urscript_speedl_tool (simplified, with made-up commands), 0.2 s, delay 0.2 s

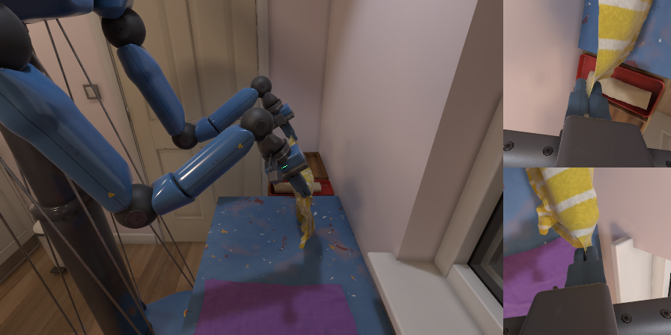R 119 391 568, 52 85 4, 85 -52 -4, 2. L 139 392 926, 51 85 -9, -85 52 4, 5. Base. Camera 1504, -2 48 87, 100 5 0

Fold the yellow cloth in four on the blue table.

right: speedl(in_tool([0.000, -0.095, -0.063, -0.08, -0.03, -0.04]), a=5)
right: rq_move(247)
left: speedl(in_tool([0.004, 0.095, -0.063, 0.08, 0.00, 0.00]), a=5)
left: rq_move(243)
set_base([0.000, 0.000, 0.00])
